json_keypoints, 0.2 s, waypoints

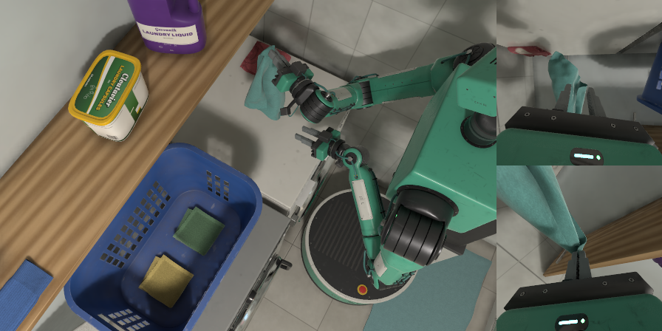R 597 -77 453, 89 -46 1, 41 80 43, 3. L 446 -29 167, 95 -11 -31, 17 97 18, 32. Base. Camera 293 577 1403, 19 -31 -93, -87 -49 -2
{"right": {"points": [490.2, -22.0, 452.7, 592.0, -86.4, 448.6, 601.3, -68.3, 458.3]}, "left": {"points": [333.0, -15.6, 203.7, 451.0, -4.0, 171.6, 441.9, -54.5, 162.4]}, "base": [0.0, 0.0, 0.000]}

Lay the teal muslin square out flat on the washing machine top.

{"right": {"points": [498.7, -19.1, 445.1, 596.8, -88.9, 443.9, 605.9, -73.4, 452.8]}, "left": {"points": [340.3, -34.3, 202.0, 458.1, -16.9, 172.0, 453.1, -68.6, 167.9]}, "base": [0.0, 0.4, 0.000]}
